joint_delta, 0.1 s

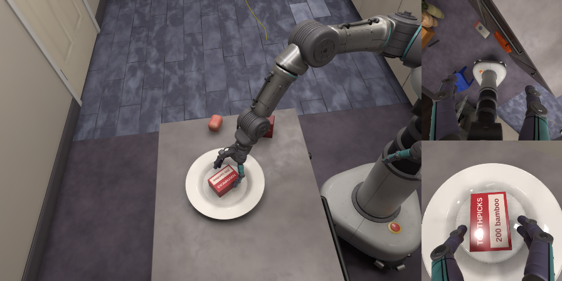R joints 114 28 2 71 -16 -7 86, 482 -354 783, 56 -10 -82, -17 -99 0, 65, tips 0 -39 96, 8 38 97, -8 38 97. L joints 124 9 73 84 125 84 -22, 326 -1 960, 0 0 -100, 0 -100 0, 83, tips 0 50 96, 8 -49 97, -8 -49 97. Torso joints 229. Camera 758 -52 1524, -37 -45 -81, -66 74 -11

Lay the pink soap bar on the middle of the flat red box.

R591551481578469493455491t500506500i500496500m500497500 L500500500500500500501500
